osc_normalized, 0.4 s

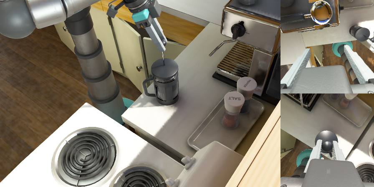R 411 14 249, 29 17 -94, 51 -86 0, 24. L 460 232 430, 0 0 -100, 0 -100 0, 80. Camera 848 -451 815, -50 39 -77, 73 67 -13

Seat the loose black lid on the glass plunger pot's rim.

[0.000, 0.002, -0.009, 0.002, 0.003, 0.004, 0.03, 0.000, 0.000, 0.000, 0.000, 0.000, 0.000, -1.00]
